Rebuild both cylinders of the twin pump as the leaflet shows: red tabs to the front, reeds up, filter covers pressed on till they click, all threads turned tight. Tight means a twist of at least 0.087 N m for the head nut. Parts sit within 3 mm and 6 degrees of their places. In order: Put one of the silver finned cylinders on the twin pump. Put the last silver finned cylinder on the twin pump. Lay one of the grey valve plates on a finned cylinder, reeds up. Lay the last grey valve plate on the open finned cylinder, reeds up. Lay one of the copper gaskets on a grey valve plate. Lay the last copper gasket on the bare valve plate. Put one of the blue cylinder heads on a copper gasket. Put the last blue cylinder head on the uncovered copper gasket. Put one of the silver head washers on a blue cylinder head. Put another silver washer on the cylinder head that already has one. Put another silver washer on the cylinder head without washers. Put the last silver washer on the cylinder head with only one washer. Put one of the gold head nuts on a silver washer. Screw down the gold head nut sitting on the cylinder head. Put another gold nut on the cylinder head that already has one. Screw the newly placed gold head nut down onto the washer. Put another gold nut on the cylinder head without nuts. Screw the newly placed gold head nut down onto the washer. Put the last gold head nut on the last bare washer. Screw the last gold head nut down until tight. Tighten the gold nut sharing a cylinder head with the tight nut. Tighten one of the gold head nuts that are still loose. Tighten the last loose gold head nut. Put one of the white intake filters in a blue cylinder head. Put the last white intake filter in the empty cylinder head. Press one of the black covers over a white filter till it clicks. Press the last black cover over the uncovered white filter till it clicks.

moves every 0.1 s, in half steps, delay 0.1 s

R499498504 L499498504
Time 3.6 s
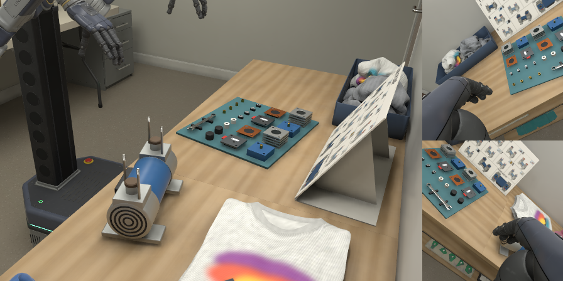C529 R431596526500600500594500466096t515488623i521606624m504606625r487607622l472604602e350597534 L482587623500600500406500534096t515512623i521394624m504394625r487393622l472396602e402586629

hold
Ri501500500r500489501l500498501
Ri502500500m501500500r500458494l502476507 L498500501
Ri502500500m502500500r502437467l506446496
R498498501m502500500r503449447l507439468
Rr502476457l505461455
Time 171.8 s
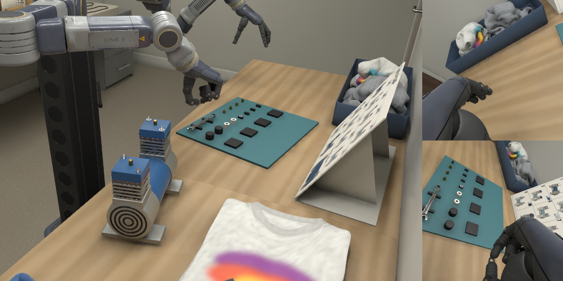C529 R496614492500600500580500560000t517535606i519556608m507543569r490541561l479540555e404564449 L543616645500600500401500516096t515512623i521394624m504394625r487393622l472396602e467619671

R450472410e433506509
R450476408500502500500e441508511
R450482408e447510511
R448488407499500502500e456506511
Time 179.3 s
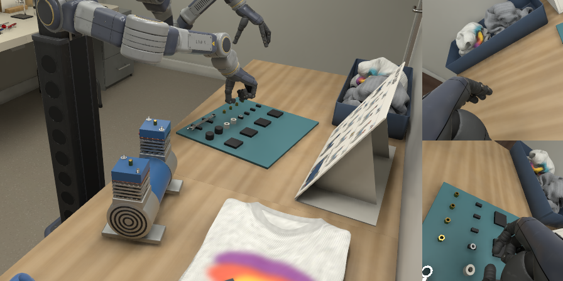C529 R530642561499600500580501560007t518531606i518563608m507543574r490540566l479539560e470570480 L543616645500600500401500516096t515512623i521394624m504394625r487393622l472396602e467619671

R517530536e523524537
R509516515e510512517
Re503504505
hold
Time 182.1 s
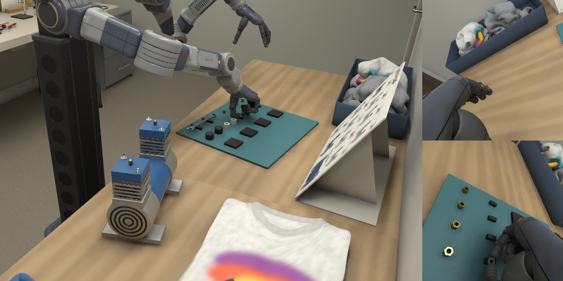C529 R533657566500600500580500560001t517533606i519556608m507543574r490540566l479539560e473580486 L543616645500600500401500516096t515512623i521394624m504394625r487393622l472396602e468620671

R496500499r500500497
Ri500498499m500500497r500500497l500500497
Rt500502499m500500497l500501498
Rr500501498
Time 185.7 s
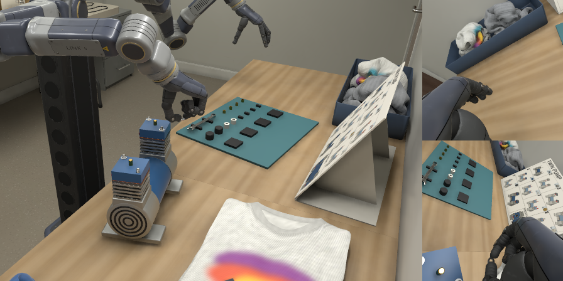C529 R487609454501600500581500559000t518535606i519556608m507543569r490541561l479540556e393564451 L543616645500600500401500516096t515512623i521394624m504394625r487393622l472396602e468620671

R458492402t499502499i501497499m500501499l500500499e491508502
R458500400e498504501
R458508402e507506498
R459512404e516508494
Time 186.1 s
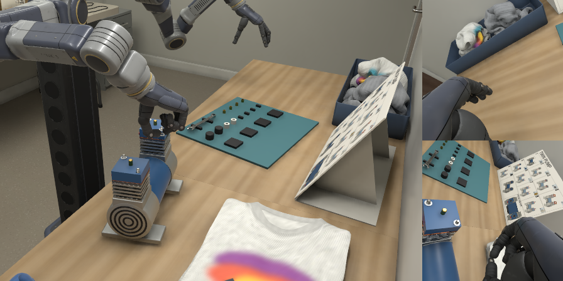C529 R479609435501600500581499559000t517534606i519555608m507544568r490541561l478540555e392566451 L543616645500600500401500516096t515512623i521394624m504394625r487393622l472396602e468620671

R462512409e520506495
R470516428e522504495
R479518453e519504497
R489512478
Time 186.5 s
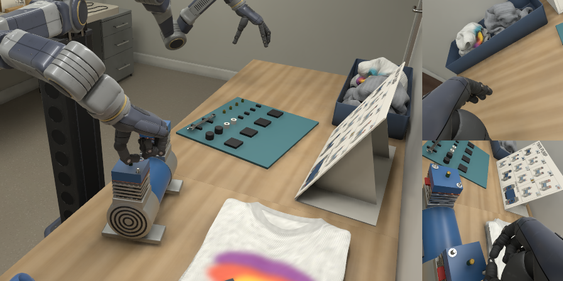C529 R472613418500600500581499559000t517534606i519555608m507544568r490541561l478540555e396567450 L543616644500600500401500516096t515512623i521394624m504394625r487393622l472396602e468620671

hold
R498498501
hold
R499498502500502500500
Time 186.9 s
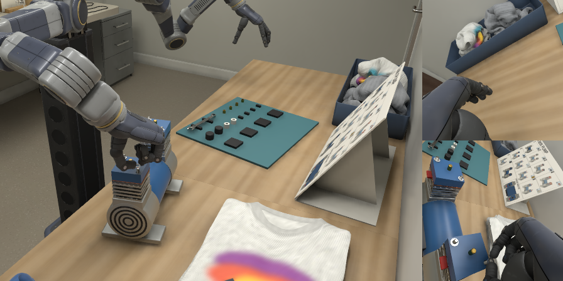C529 R472614418500600500581500559000t517534606i519555608m507544568r490541561l478540555e397567450 L543616645500600500401500516096t515512623i521394624m504394625r487393622l472396602e468620671

R499498502
R499502502
R499506502
R499510502
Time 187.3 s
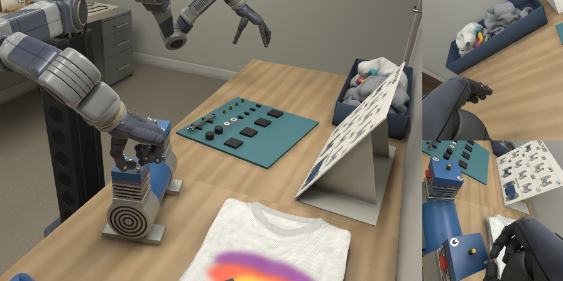C529 R472615418500600500581500559000t517534606i519555608m507544568r490541561l478540555e397568450 L543616645500600500401500516096t515512623i521394624m504394625r487393622l472396602e468620671

R499510502
hold
R498502501
hold
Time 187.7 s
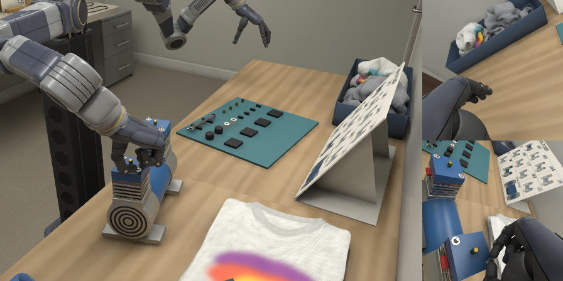C529 R472616418500600500581500559000t517534606i519555608m507544568r490541561l478540555e397569450 L543616645500600500401500516096t515512623i521394624m504394625r487393622l472396602e468620671

hold
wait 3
R499498504
hold
hold
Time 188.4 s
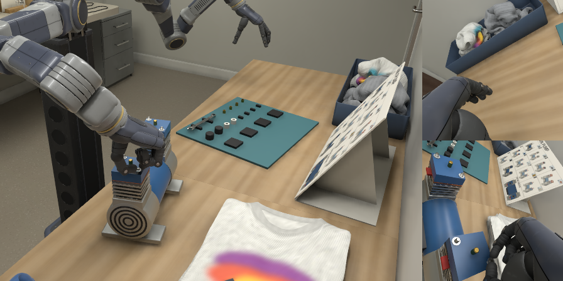C529 R472616418500600500581500559000t517534606i519555608m507544568r490541561l478540555e396569450 L543616645500600500401500516096t515512623i521394624m504394625r487393622l472396602e468620671

hold
R498504501
R498508501
R498506501
hold
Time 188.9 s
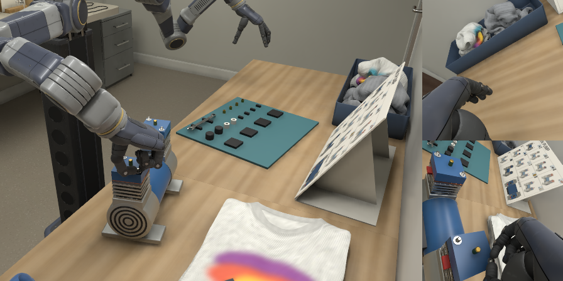C529 R472617418500600500581500559000t517534606i519555608m507544568r490541561l478540555e396569450 L543616645500600500401500516096t515512623i521394624m504394625r487393622l472396602e468620671

hold
Rt500501500i500499499
Rt500501500i500499500
Rt500498500i500502500
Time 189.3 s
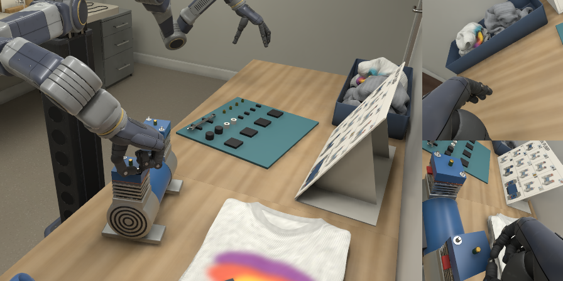C529 R472617418500600500581500559001t517534607i519555608m507544568r490541561l478540555e396569450 L543616645500600500401500516096t515512623i521394624m504394625r487393622l472396602e468620671

Rt500496501i500503500
Rt500495501i500505500
Rt500493501i499510501m500500502r500500501l500500501
Rt500493501i498510500m500499504r500500502l500499502
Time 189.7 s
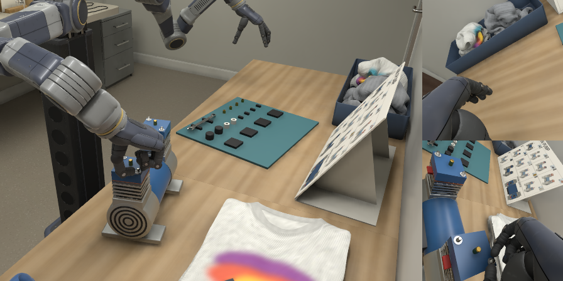C529 R472617418500600500581500559010t517528607i519562608m507544569r490541561l478540555e396569450 L543616645500600500401500516096t515512623i521394624m504394625r487393622l472396602e468620671

Ri498508500m500499505l501498503
Rt500497499i498505500r500500502l501499503
Rt501498499i499500500m499500502r500500502
Rt500500499i500498500r500500502
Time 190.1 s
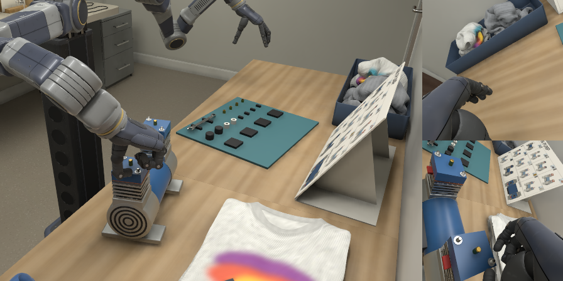C529 R472617418500600500581500559016t517524606i517568608m507543573r490541564l479539558e396570450 L543616645500600500401500516096t515512623i521394624m504394625r487393622l472396602e468620671

Rt500504500i500497500m500500501r500500502l500500501
Rl500500501
hold
Ri500499500
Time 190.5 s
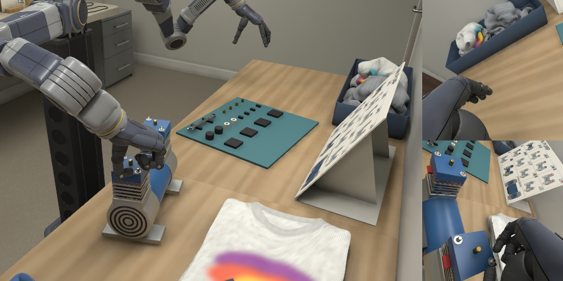C529 R472617418500600500581500559011t517528606i517566608m507543574r490541566l479539559e396570450 L543616645500600500401500516096t515512623i521394624m504394625r487393622l472396602e468620671

hold
R502488509
R506470522500502500500
R512460547500506500500e477478502
R519462575500510500500e465476507
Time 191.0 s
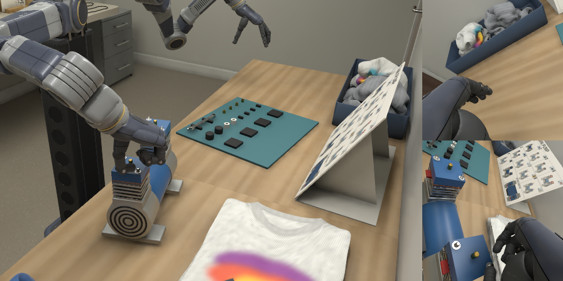C529 R473613421500600500582500558011t517529606i517565608m507543574r490541566l479539559e394567451 L543616644500600500401500516096t515512623i521394624m504394625r487393622l472396602e468620671

R527468594500510500500e464482509
R529472599500512500500e471482509
R529476599501512498500e480480507
R529482599501512498500e484482506
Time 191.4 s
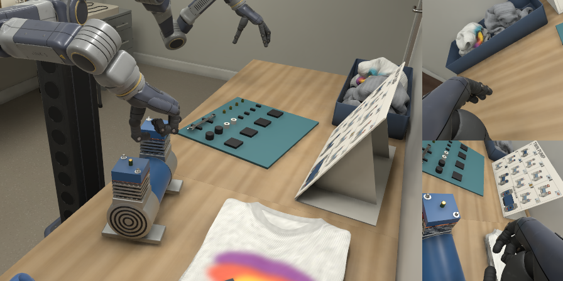C529 R479607441499600500586501550011t517529606i517565608m507543574r490541566l479539559e387562453 L543616645500600500401500516096t515512623i521394624m504394625r487393622l472396602e468620671

R529488599501512498500e495482503
R529496599500512500500e502478501
R529506601502512501500e511474499
R529512601501512498500e523472498
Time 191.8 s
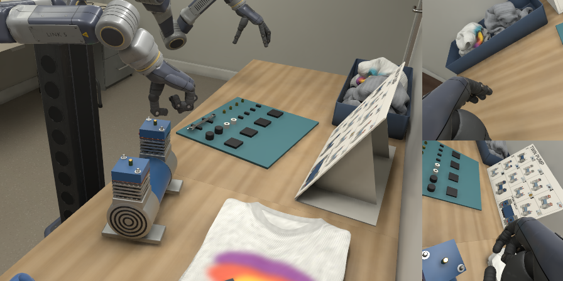C529 R487606466499600500591501541011t517529606i517565608m507543574r490541566l479539559e388557453 L543616645500600500401500516096t515512623i521394624m504394625r487393622l472396602e468620671

R529520599501512498500e532472496
R528526596501514498500
R529528595500514500500e554490490
R528530596502512501500e568510487
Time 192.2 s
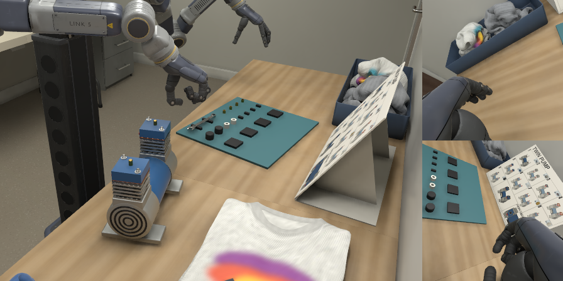C529 R493610484500600499594500533011t517529606i517565608m507543574r490541566l479539559e397552452 L543616645500600500401500516096t515512623i521394624m504394625r487393622l472396602e468620671

R528532596502512499500e575512489
R529532595501512498500e587522492
R529530595501512498500e601532500
R529530595500514500500e611528509
